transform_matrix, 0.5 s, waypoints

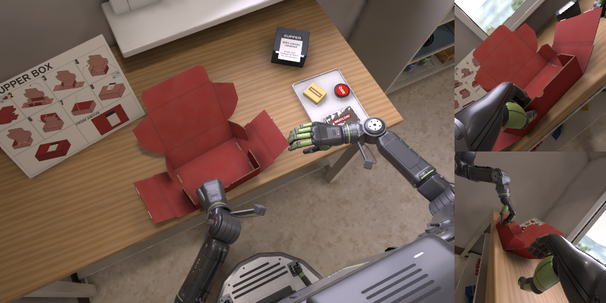R 443 -230 850, 25 58 -77, 29 72 63, 54, tips 15 12 124, 21 82 125, 3 81 124, -12 82 122, -28 84 109. L 422 67 831, 15 -1 -99, -98 14 -15, 0, tips 17 -44 123, 21 -57 125, 4 -53 124, -13 -50 121, -28 -52 109. Base. Camera 148 166 1885, 34 -17 -92, -42 -91 1
right matrix: -0.924 0.288 0.251 0.443 0.382 0.717 0.583 -0.230 -0.012 0.634 -0.773 0.850; gripper: 0.054; thumb: 0.015 0.012 0.124; index: 0.021 0.082 0.125; middle: 0.003 0.081 0.124; ring: -0.012 0.082 0.122; little: -0.028 0.084 0.109
left matrix: -0.141 -0.978 0.152 0.422 -0.990 0.141 -0.010 0.067 -0.012 -0.152 -0.988 0.831; gripper: 0.000; thumb: 0.017 -0.044 0.123; index: 0.021 -0.057 0.125; middle: 0.004 -0.053 0.124; ring: -0.013 -0.050 0.121; little: -0.028 -0.052 0.109
base: 0.000 0.000 0.000

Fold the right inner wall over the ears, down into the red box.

right matrix: -0.955 0.226 0.191 0.443 0.296 0.744 0.599 -0.206 -0.007 0.629 -0.778 0.851; gripper: 0.055; thumb: 0.015 0.012 0.125; index: 0.021 0.081 0.125; middle: 0.004 0.082 0.125; ring: -0.012 0.083 0.122
left matrix: -0.144 -0.981 0.134 0.421 -0.990 0.144 -0.007 0.066 -0.012 -0.133 -0.991 0.822; thumb: 0.019 -0.069 0.111; index: 0.020 -0.041 0.119; middle: 0.004 -0.047 0.121; ring: -0.012 -0.047 0.120; little: -0.027 -0.053 0.109
base: 0.000 0.000 0.001
